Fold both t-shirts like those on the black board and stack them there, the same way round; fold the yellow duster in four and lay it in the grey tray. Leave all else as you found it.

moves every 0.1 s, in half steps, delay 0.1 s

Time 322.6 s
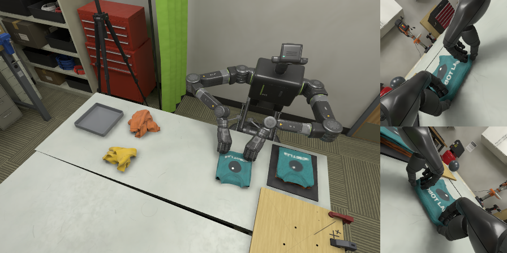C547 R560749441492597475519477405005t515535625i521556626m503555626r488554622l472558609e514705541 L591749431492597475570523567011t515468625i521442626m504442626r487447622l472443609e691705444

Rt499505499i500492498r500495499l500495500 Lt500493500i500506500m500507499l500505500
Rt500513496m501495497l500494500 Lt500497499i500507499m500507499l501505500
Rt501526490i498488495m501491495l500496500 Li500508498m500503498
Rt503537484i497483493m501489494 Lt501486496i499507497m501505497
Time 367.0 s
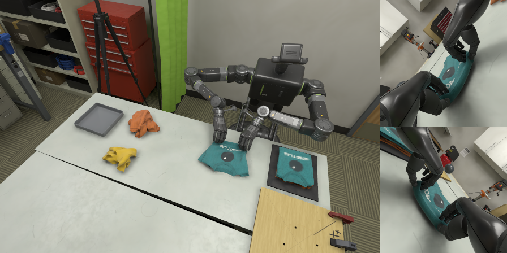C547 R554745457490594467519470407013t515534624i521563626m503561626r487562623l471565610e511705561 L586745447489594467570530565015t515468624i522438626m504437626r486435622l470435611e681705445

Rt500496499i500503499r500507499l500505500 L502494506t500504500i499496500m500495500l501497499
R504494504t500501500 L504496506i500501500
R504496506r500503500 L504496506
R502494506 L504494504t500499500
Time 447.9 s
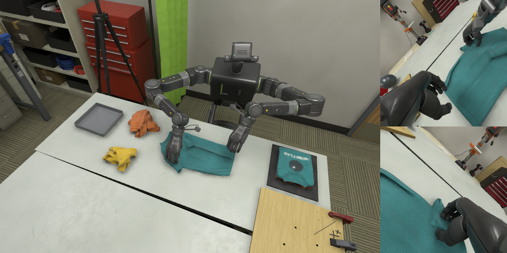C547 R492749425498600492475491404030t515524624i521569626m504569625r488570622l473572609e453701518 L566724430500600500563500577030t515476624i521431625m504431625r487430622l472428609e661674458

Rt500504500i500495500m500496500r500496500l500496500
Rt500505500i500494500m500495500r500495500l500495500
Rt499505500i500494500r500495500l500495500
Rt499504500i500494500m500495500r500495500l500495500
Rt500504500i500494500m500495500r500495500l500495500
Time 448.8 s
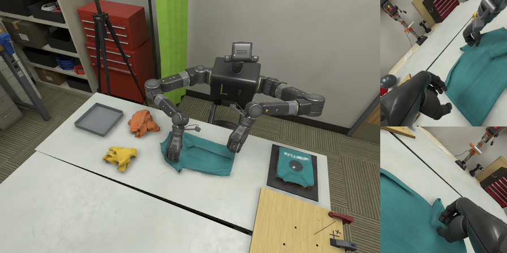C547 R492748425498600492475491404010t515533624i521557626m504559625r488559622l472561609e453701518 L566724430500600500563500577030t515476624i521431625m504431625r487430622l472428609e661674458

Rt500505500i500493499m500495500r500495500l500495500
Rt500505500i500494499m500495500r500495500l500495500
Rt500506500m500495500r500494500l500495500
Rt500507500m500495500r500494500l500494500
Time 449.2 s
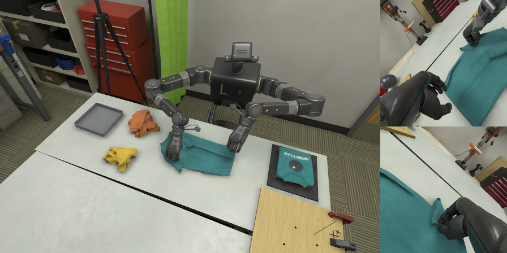C547 R492748425498600492475491404001t515536625i521551626m504553626r488553622l472555609e453701518 L566724430500600500563500577030t515476624i521431625m504431625r487430622l472428609e661674458

Rt500506498i500497499m500498499
Rt501518493i499490496m500495497
Rt503530487i498483493m501492495
Rt504536483i497480491m501490495
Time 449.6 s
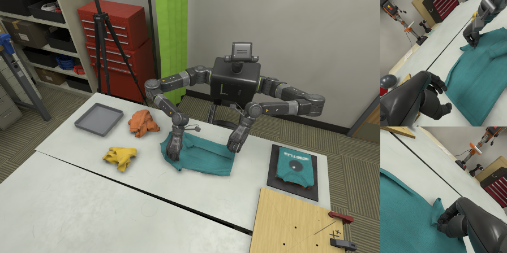C547 R492748425498600492475491404000t515537625i522551626m504551626r488547622l472549609e453701518 L566724430500600500563500577030t515476624i521431625m504431625r487430622l472428609e661674458

hold
hold
hold
R502498504
hold
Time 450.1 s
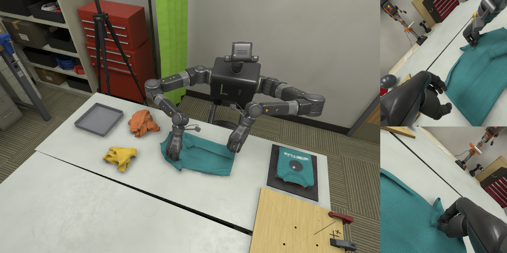C547 R492748425498600492475491404000t516539625i522550626m505550625r488547622l472549609e453701518 L566724430500600500563500577030t515476624i521431625m504431625r487430622l472428609e661674458

hold
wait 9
R502488510498502500500
R501478518494506502500
R501470522492510502500
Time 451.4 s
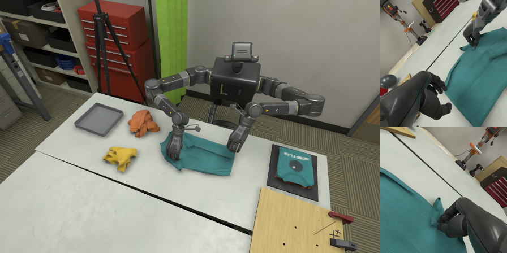C547 R493748426498600492475491404000t516539625i522550626m505550625r488547622l472549609e453701519 L566724430500600500563500577030t515476624i521431625m504431625r487430622l472428609e661674458

R503472522494512502500
R503472520494512502500
R505474520494510502500
R503472520494510502500
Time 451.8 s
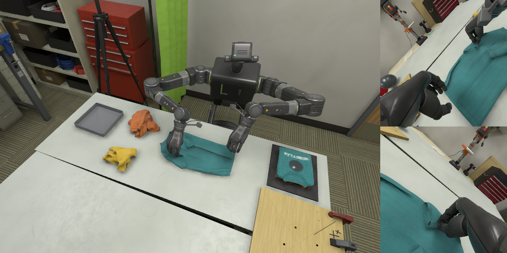C547 R493743430496599487468486406000t516539625i522550626m505549625r488547622l472549609e452700521 L566724430500600500563500577030t515476624i521431625m504431625r487430622l472428609e661674458

R503472522494510502500
R505476528494510504500
R506482536496512504500
R506486540496514504500e498490506
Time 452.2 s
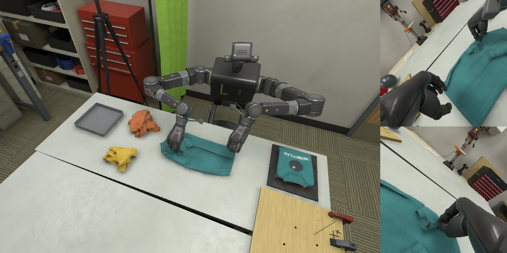C547 R493738434493598483462482409000t515539625i522550626m505550625r488547622l472549609e451699523 L566724430500600500563500577030t515476624i521431625m504431625r487430622l472428609e661674458

R506486540496514504500
R506486538494512504500
R506486540494512502500
R506484540494512502500
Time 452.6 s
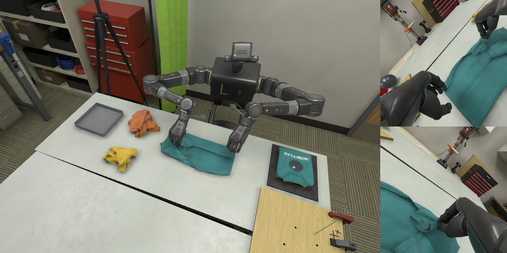C547 R494736442489597480455478414000t515539625i522550626m505550625r488547622l472549609e450697525 L566724430500600500563500577030t515476624i521431625m504431625r487430622l472428609e661674458

R506486538496512502500
R507490524498508502500
R504494510
hold
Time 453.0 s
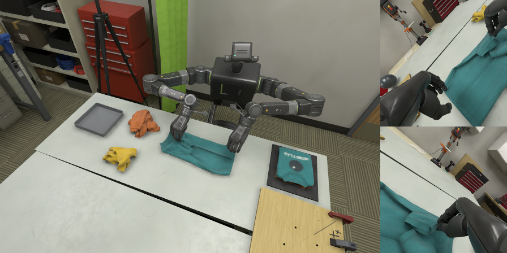C547 R495734448487597478448474418000t515540625i522550625m505550625r488547622l472549609e450697526 L566724430500600500563500577030t515476624i521431625m504431625r487430622l472428609e661674458

hold
hold
hold
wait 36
L495516474496484502500
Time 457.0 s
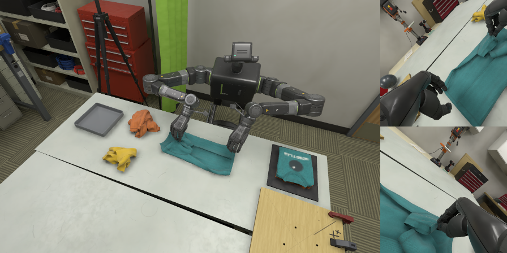C547 R495734448486597478448474418000t515540625i522550625m505550625r488547622l472549609e450697526 L566724430500600500563500577030t515476624i521431625m504431625r487430622l472428609e661674458

L489536447492470506500
L483552429490462507500e459518480
L485546433488464507500
L490528457492476504500
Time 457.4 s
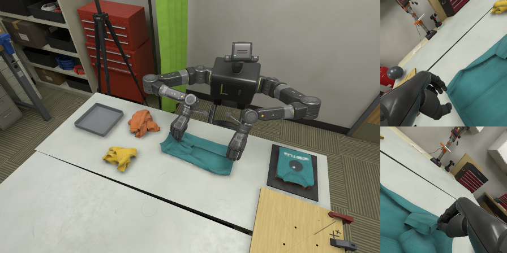C547 R495734448486597478448474418000t515540625i522550625m505550625r488547622l472549609e450697526 L563731420497600495548506588030t515476624i521431625m504431625r487430622l472428609e656676456

L497510482
hold
L502498502
hold
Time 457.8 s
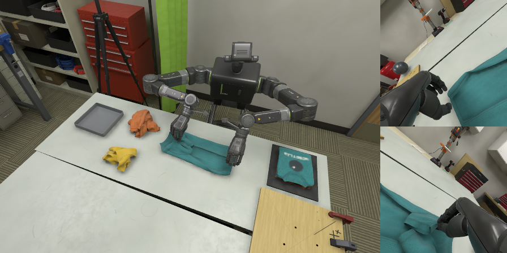C547 R495733448486597478448474418000t515540625i522550625m505550625r488547622l472549609e450697526 L562733415497600492541508591030t515476624i521431625m504431625r487430622l472428609e653677454

hold
hold
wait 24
L496512492500498500500t500498500i500501500r501502500l500502500
L489524483502496500500t501491498i500504499m500502499
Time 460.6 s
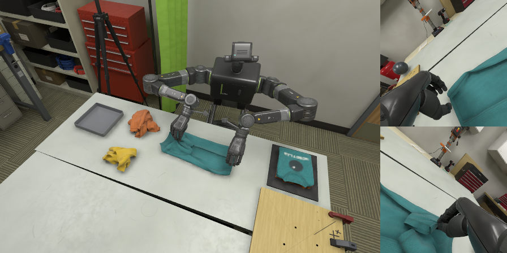C547 R495734448486597478448474418000t515540625i522550625m505550626r488547622l472549609e450697526 L562734416497600492541508591030t515476624i521431625m504431625r487430622l472428609e652677454

L485536479t500498500i500501500m500501500r500502500
L485532477502496498500t500492498i500504499m500503499
L487534479t499503501i500499501m500501501
L487530481502496500500t500498500i500501500
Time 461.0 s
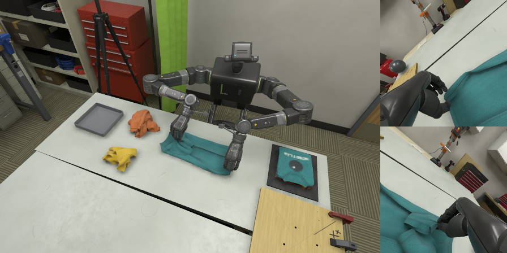C547 R495734448486597478448474418000t515540625i522550625m505550626r488547622l472549609e450697526 L559740411498600494539506592021t515469623i521435625m504433624r487432622l472430609e648681452

L493526490502498500500t500505502i500498501
L496518494t500503501i500499500
L500514500
L502512502
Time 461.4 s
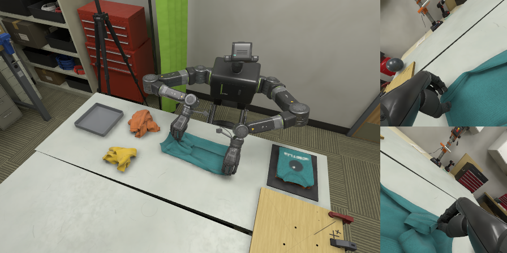C547 R495734448486597478448474418000t515540625i522550625m505550626r488547622l472549609e450697526 L557746409498600495538505593025t515473625i521433625m504433626r487432622l472430609e645684451

L502512502e498500500
L502512502e498500500
L502508502
hold
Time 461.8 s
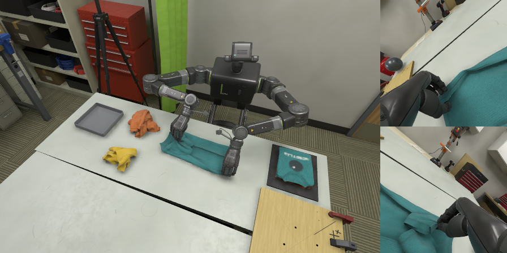C547 R495733448486597478448474418000t515540625i522550625m505550626r488547622l472549609e450697526 L557748409498600495538505593026t515474625i521433625m504433626r487432622l472430609e644685451

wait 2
Lt500493500i500505500m500505500r500505500l500505500
hold
Li500505500m500505500r500506500l500505500
Lt500494500i500505500m500505500r500506500l500505500
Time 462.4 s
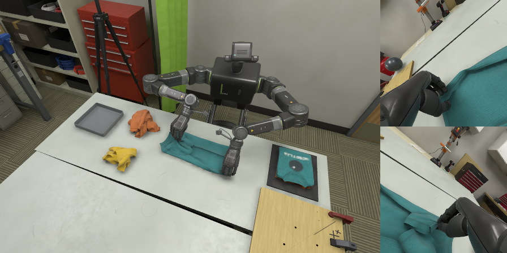C547 R495734448486597478448474418000t515540625i522550625m505550626r488547622l472549609e450697526 L558749409498600495538505593018t515469625i521436625m504437626r487436622l472434609e644685451

Lt500495500i500505500m500505500r500506500l500505500
Lt500494500i500505500m500506500r500506500l500505500
Lt500494500i500506500m500506500r500506500l500505500
Lt500494500i500506500m500506500r500506500l500505500
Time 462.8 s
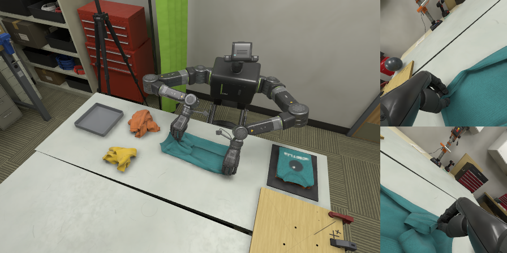C547 R495734448486597478448474418000t515540625i522550625m505550626r488547622l472549609e450697526 L558749409498600495538505593006t515463625i521442626m504442626r487443622l472440609e644685451

Lt500493499i500506499m500506499r500506500l500505500
Lt500493499i500507499m500506499r500506500l500505500
Lt500495499i500507498m500506499l501505500
Lt500497498i499508498m500506499r500503499l501505500
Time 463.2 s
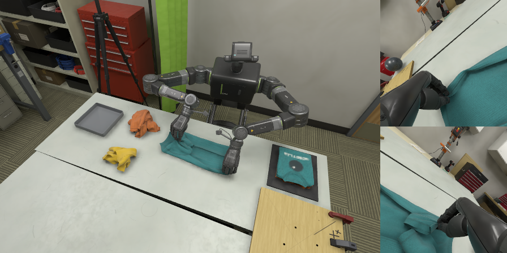C547 R495734448486597478448474418000t515540625i522550625m505550626r488547622l472549609e450697526 L558749409498600495538505593000t515461626i522445626m504448626r487450622l472446609e644685451

Lt501484495i499509497m500504498
Lt502471489i498514494m501506496
Lt504462482i498518491m501508494
Lm501509495
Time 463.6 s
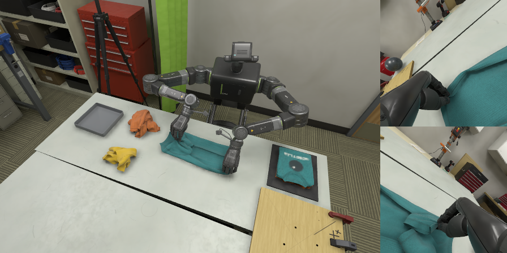C547 R495734448486597478448474418000t515540625i522550625m505550626r488547622l472549609e450697526 L558749409498600495538505593000t515461626i522447626m504450626r487453621l473451609e644685451

L502498502t504464483
hold
L502498504i499521491
hold
L502498504
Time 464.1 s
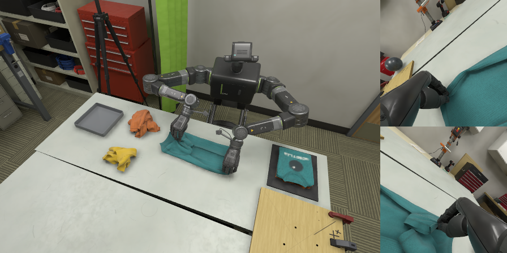C547 R495734448486597478448474418000t515540625i522550625m505550626r488547622l472549609e450697526 L558749409498600495538505593000t515459625i520446627m504449626r487453621l473451609e644685451

hold
hold
L502498502
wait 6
R501502512498502502500 L506492510494500504500
R501508522496506504500 L509486518486500505500
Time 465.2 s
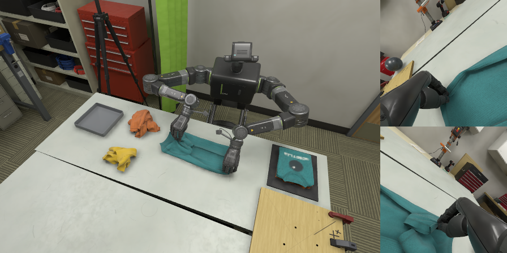C547 R495734448486597478448474418000t515540625i522550625m505550626r488547622l472549609e450697526 L558749410498600495538505593000t515459626i520446627m504449626r487453621l473451609e645685451

R503510530496508504500 L511482523482500507500
R503510528496506504500 L509480520480500507500
R501510528496506502500 L509482520482500507500
R499512528496506502500 L509482520482500509500
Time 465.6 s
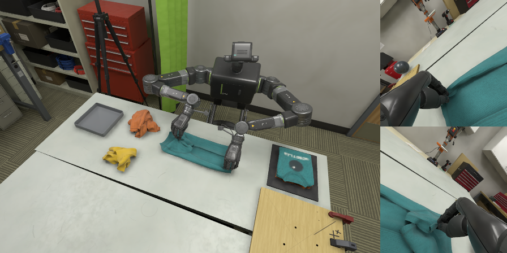C547 R495736453483596476446471421000t515540625i522550625m505550626r488547622l472549609e449698527 L559745413494598482537519591000t515458625i520446627m504449626r487453621l473451609e649685452

R501514524498506502500 L509492520482500507500
R503516520498506504500 L509500522484500507500e512510501
R503516516e500504496 L511508523486500505500e508510500
R501516516498504502500e500502500 L509508522486500505500
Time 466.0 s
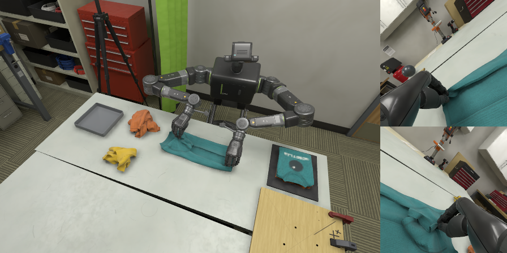C547 R495739458481595475443468424000t515540625i522550625m505550626r488547622l472549609e449700528 L560744417488595471536531588000t515458625i520446627m504449626r487453621l473451609e652686452

R501514518498504502500 L509506522484500505500
R503516518498504502500 L509506522484500507500
R503518518498504502500 L511508521484500507500
R501516516498504502500 L509506518486500505500
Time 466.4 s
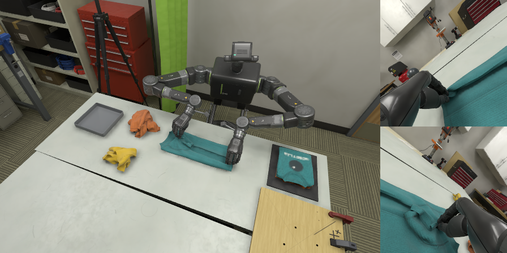C547 R495743461479594474441467426000t515540625i522550625m505550626r488547622l472549609e449701528 L562746420484591461534542584000t515458625i520445627m504449626r487453621l473451609e654689452

L505504514490500504500
R500502506 L502500508496500502500
hold
hold
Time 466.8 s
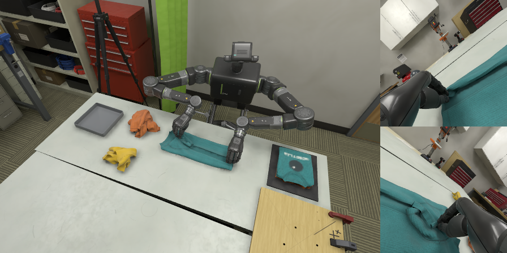C547 R495744462478594474441466427000t515540625i522550625m505550626r488547622l472549609e449703528 L563747422482588456533547582000t515458625i520445627m504449626r487453621l473451609e655692452

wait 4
R500490494 L500492496
R499482486 L498488490
R497476482 L497484484
R497478482 L495484484
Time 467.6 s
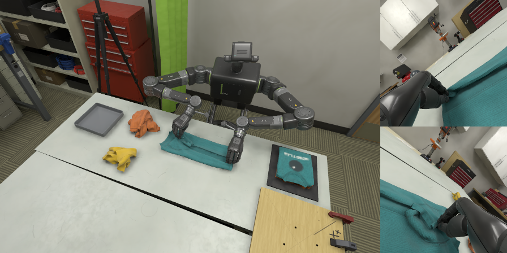C547 R494743461478594474441466427000t515540625i522550625m505550626r488547622l472549609e449702527 L562746421482588456533547582000t515458625i520445627m504449626r487453621l473451609e655691452

R497476482 L495482486
R497480484 L495484488
R498492492 L498492492
R500508502 L500504498e496498500
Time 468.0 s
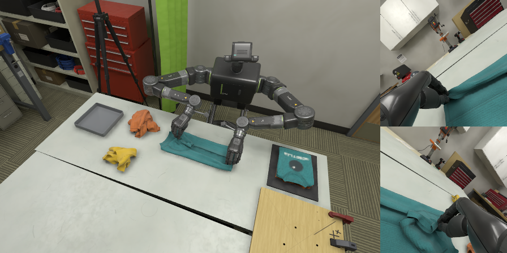C547 R493739457478594474441466427000t515540625i522550625m505550626r488547622l472549609e450700527 L561743418483588456533547582000t515458625i520445627m504449626r487453621l473451609e654690452

R502516510 L502512502
R501518512 L502512504
R501520512 L502514506
R502518510 L502512504
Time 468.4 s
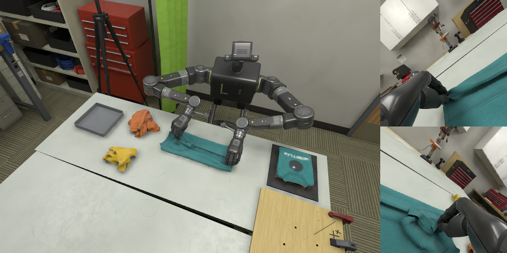C547 R493742458478594474441466427000t515540625i522550625m505550626r488547622l472549609e449701527 L561745418482588456533547582000t515458625i520445627m504449626r487453621l473451609e654690452

R502510508
hold
L502498502
hold
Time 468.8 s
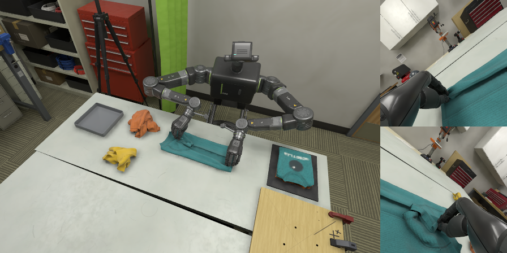C547 R493745459478594474441466427000t515540625i522550625m505550626r488547622l472549609e449703528 L561747418482588456533547582000t515458625i520445627m504449626r487453621l473451609e653692452

hold
Rt504530486i497483493m500493496r500501500l500502500 Lt504469485i500519492m501508495r500499501l499499500
Rt502514493i499498499m499502498r500507500l499508501 L502496502t502485493i501508496m500499498r500491501l498492501
R502496502t501493499i499512501m499513500r499517500l499518501 Lt501506498i502492499m500488499r500485501l499486501
Rt501484500i499518500m500516500r500519500l500519500 Lt501516499i502488500r500483500l500484500
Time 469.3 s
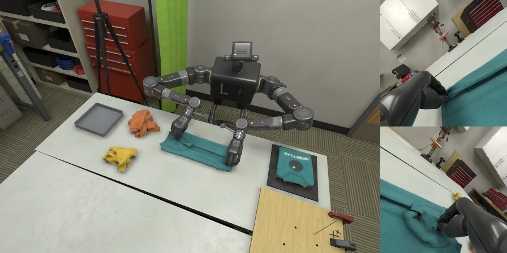C547 R493745459478594474441466427000t514541624i522552626m504552625r488551622l471554610e449703528 L561747418482588456533547582000t515458625i519444627m504447625r487448622l471446610e654692452

Rt501480501i499517499m500516500 Lt500519500i501487499m500486500r501490500l501490500
Rt500487501m500509500r501508500l501506499 Lt500513501i501492500r500493499l501494499
Rt500496500i500504500r500504500l501503499 Lt500504500i501498499l501496499
Li500501500m500499501
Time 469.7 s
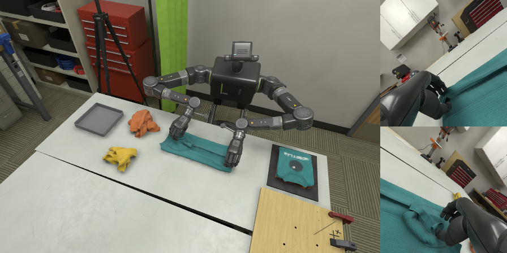C547 R493744460478594474441466427031t515523625i521570625m504569625r488569622l472570609e449703528 L561747418482588456533547582028t515475624i521432626m504433625r487434622l472433609e654692452

Rt500501500 Lr500499500l500498500
hold
R502496502 L502496502
L502496504
hold
R502496502 L502496504
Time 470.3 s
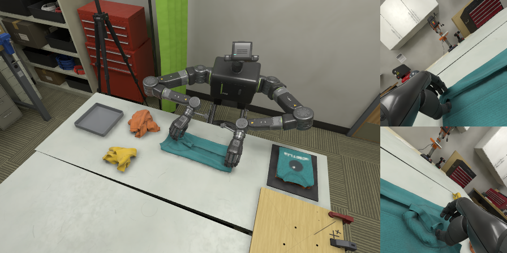C547 R493744460478594474441466427031t515524625i521570626m504570625r487570622l473571609e449703528 L561746418482588456533547582027t515474624i521433626m504432626r487432621l472430609e654692452

hold
R502494502 L502496502
R500492504502498498500 L504494504502500500500
R500488508506496496500 L506492510506500498500
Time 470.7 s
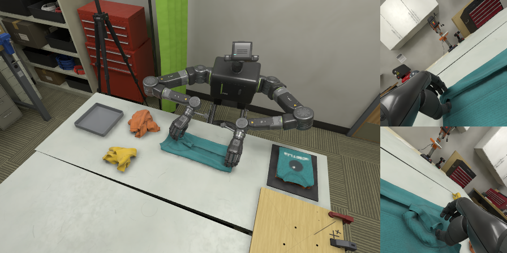C547 R494744460478594474441466427031t515524625i521570626m504570625r487570622l473571609e449703528 L561746419483588456533547582027t515474624i521433626m504432626r487432621l472430609e654691452

R498486510508494492500 L505490514508500496500
R497484512510492493500 L505490516508500496500
R495484512510492493500 L507490514508500496500
R497482512510490493500 L507488514510500496500
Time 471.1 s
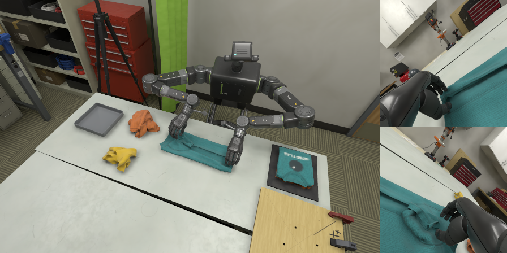C547 R493742462484596479443473423031t515524625i521570626m504570625r487570622l473571609e448701532 L562745421484591461534542584027t515474624i521433626m504432626r487432621l472430609e654690452

R496482508510488493500 L503484514512506495500e506474504
R492476502512480495500e488482537 L495474514514518491500e508462508
R488472497512474495500 L489466511517528487500
R486466495512470497500 L487458511517532487500
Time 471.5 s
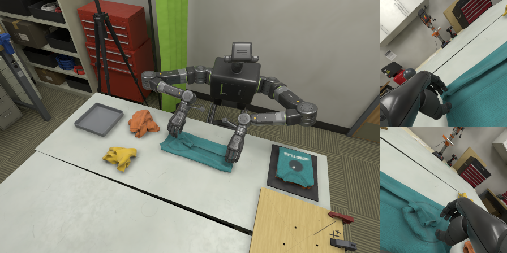C547 R492738463490598485450482415031t515524625i521570626m504570625r487570622l473571609e446699538 L562742424487594470542533585027t515474624i521433626m504432626r487432621l472430609e656685453

R486470497512468495500 L485460511519532487500
R486470495510468496500 L485460511519532487500
R484468495510470496500 L483460511519532487500
R486468495510470496500 L485462513519532487500
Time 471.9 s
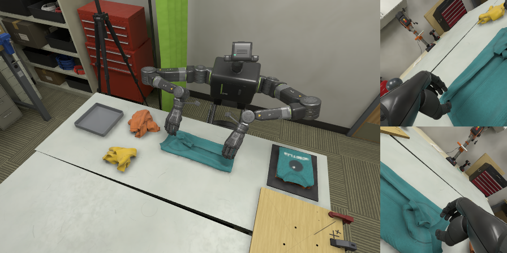C547 R489733462495599491469490405031t515524625i521570626m504570625r487570622l473571609e444696546 L559734427491598484562518576027t515474624i521433626m504432626r487432621l472430609e657677456

R486468495512470495500 L485462513519532487500
R486470493512470495500 L485462511519532487500e480476501
R490474496510474496500 L485466511515528489500e480482499
R496484498 Le486494497
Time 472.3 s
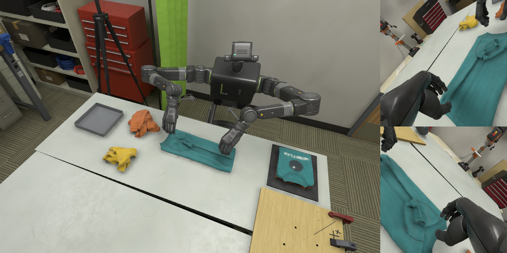C547 R486727461500600499488499401031t515524625i521570626m504570625r487570622l473571609e444695549 L556727429498600498578503562027t515474624i521433626m504432626r487432621l472430609e655671457

R500494502 L500494504502506498500
hold
hold
R512508495504514498500
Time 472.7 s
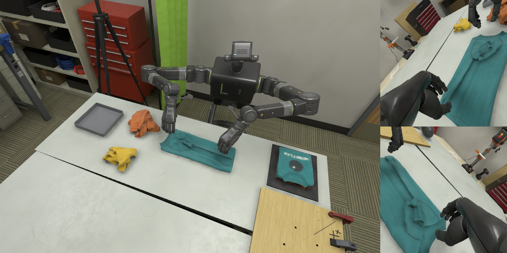C547 R486726461500600500492500400031t515524625i521570626m504570625r487570622l473571609e444694549 L555726430500600500581500558027t515474624i521433626m504432626r487432621l472430609e653670457

R523522489508528498500
R531530483512538497500
R531530483512538497500
R529528485512538497500
